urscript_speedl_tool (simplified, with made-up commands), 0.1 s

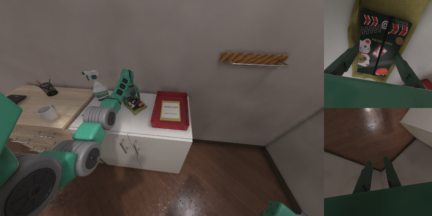R 353 514 -18, 16 98 13, -65 0 76, 30. L -240 619 676, 0 100 0, 77 0 64, 94. Base. Head 62 46. Camera 764, 0 72 70, 100 0 0

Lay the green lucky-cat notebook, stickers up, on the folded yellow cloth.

right: speedl(in_tool([0.000, 0.000, 0.000, 0.00, 0.00, 0.00]), a=5)
right: rq_move(181)
left: speedl(in_tool([0.000, 0.000, 0.000, 0.00, 0.00, 0.00]), a=5)
left: rq_move(0)
set_base([0.000, 0.000, 0.00])
set_head([0.00, 0.00])
